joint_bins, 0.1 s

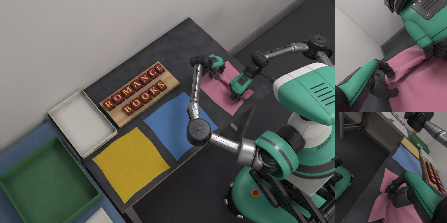R joints 93 36 -67 119 91 -71 -11, 427 37 15, -1 1 -100, 1 100 1, 0, tips 13 42 121, 25 50 126, 5 54 122, -10 43 56, -22 42 51. L joints 113 34 -87 82 118 -68 -47, 591 32 21, -1 -1 -100, 2 100 -1, 38, tips 15 -20 125, 24 -73 125, 7 -73 126, -10 -40 66, -21 -39 60. Torso joints 88. Base. Camera -4 769 1520, 36 -26 -90, -64 -76 -4

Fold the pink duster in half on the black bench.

128 128 128 128 128 128 128 0 128 128 128 128 128 128 128 128 128 128 128 128 128 128 128 127 128 128 128 128 129 128 101 128 128 128 128 128 128 128 128 128 128 128 128 128 128 128 128 128 128 128
